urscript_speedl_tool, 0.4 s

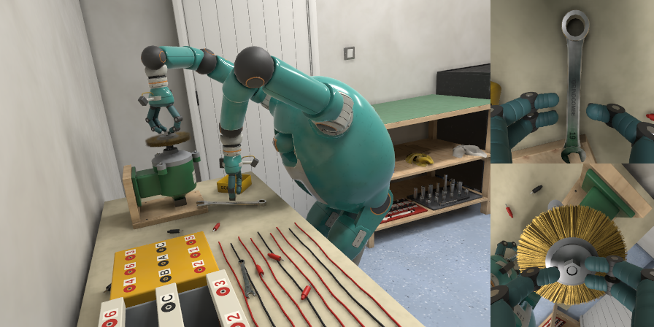R -279 216 1135, 0 100 1, -85 -1 52, 27, tips 0 -23 130, 12 22 131, -12 21 131. L -88 445 1092, -8 100 1, -9 0 -100, 30, tips 0 25 130, 12 -23 131, -12 -23 131. Base. Camera 1282, -3 29 96, 99 12 0

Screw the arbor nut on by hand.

speedl(in_tool([-0.001, 0.000, 0.001, 0.01, 0.02, -2.19]), a=5) # right
rq_move(200) # right
set_thumb([0.000, 0.000, 0.000]) # right
set_index([0.000, 0.000, 0.000]) # right
set_middle([0.000, 0.000, 0.000]) # right
speedl(in_tool([0.000, 0.000, 0.000, 0.00, 0.00, 0.00]), a=5) # left
rq_move(194) # left
set_thumb([0.000, 0.000, 0.000]) # left
set_index([0.000, 0.000, 0.000]) # left
set_middle([0.000, 0.000, 0.000]) # left
set_base([0.000, 0.000, 0.000])
